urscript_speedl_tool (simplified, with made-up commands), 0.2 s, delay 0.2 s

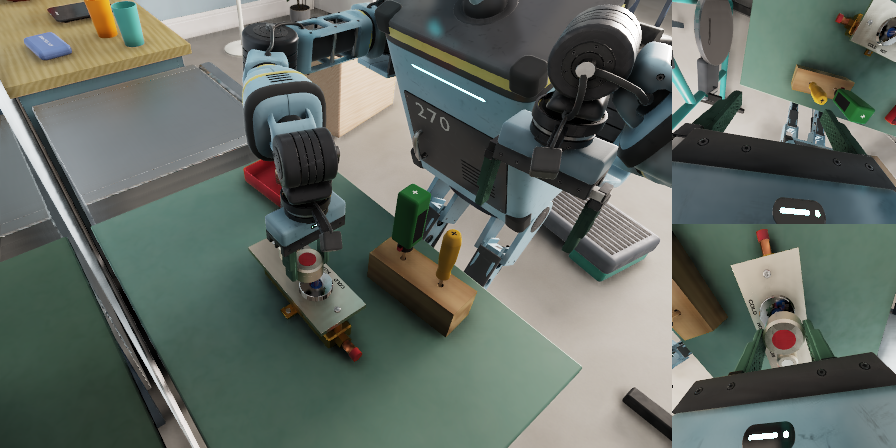R -35 536 465, -1 100 1, -78 0 -62, 51. L 247 372 405, 1 100 -1, -70 1 71, 110. Base. Camera 1517, 1 69 72, 100 -2 0

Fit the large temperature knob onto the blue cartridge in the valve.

right: speedl(in_tool([0.000, 0.000, 0.000, 0.00, 0.00, 0.00]), a=5)
right: rq_move(160)
left: speedl(in_tool([0.000, 0.000, 0.000, 0.00, 0.00, 0.00]), a=5)
left: rq_move(0)
set_base([0.000, 0.000, 0.00])
